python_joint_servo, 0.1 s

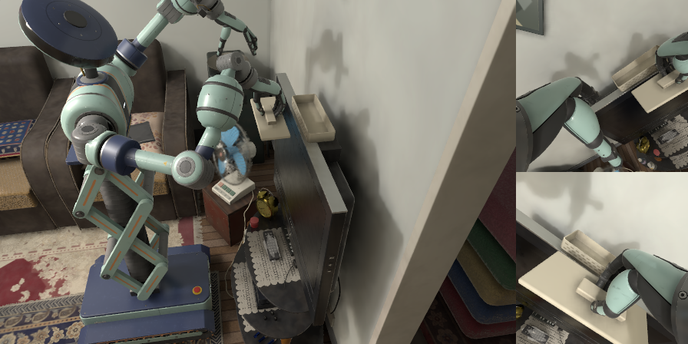R joints 88 35 -47 98 -121 102 -136, 603 -162 766, 8 4 -100, 99 8 9, 23, tips 15 25 124, 21 64 125, 4 62 125, -13 62 122. L joints 130 18 -85 83 -88 97 -115, 522 31 881, 0 0 -100, -100 0 0, 96, tips 15 12 123, 21 -106 124, 4 -106 125, -13 -107 122. Torso joints 440. Camera 415 -1203 1416, 11 75 -65, 99 -15 -1
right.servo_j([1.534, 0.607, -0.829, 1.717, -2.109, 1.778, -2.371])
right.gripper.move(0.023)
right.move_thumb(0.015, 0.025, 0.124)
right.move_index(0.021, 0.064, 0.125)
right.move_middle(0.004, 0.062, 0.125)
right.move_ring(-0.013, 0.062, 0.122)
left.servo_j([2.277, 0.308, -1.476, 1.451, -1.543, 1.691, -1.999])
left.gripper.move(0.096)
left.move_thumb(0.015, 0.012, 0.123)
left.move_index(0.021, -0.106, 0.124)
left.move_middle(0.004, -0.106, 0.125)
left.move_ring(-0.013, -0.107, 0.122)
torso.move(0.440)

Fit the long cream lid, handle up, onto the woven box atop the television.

right.servo_j([1.643, 0.503, -0.893, 1.478, -2.131, 1.718, -2.457])
right.gripper.move(0.008)
right.move_thumb(0.014, 0.040, 0.120)
right.move_index(0.021, 0.057, 0.123)
right.move_middle(0.004, 0.054, 0.122)
right.move_ring(-0.013, 0.060, 0.121)
left.servo_j([2.278, 0.305, -1.476, 1.441, -1.542, 1.693, -2.006])
torso.move(0.437)
